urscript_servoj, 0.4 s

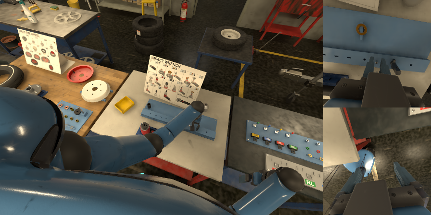R joints 36 -12 124 0 -112 -36, 292 -366 976, 0 0 -100, 0 -100 0, 94. L joints -27 26 63 -3 -85 24, 551 -12 903, 9 0 -100, -6 -100 0, 20. Torso joints 810. Base. Camera 90 35 1724, 52 18 -83, 34 -94 1
servoj([0.6305, -0.2161, 2.1663, 0.0030, -1.9557, -0.6292]) # right
rq_move(0) # right
servoj([-0.4768, 0.4591, 1.0959, -0.0454, -1.4760, 0.4152]) # left
rq_move(200) # left
set_torso([0.810])
set_base([0.000, 0.000, 0.0000])

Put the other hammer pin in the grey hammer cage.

servoj([-0.4775, 0.4657, 1.0434, -0.0459, -1.4289, 0.4184]) # left
set_base([0.000, 0.000, -0.0002])
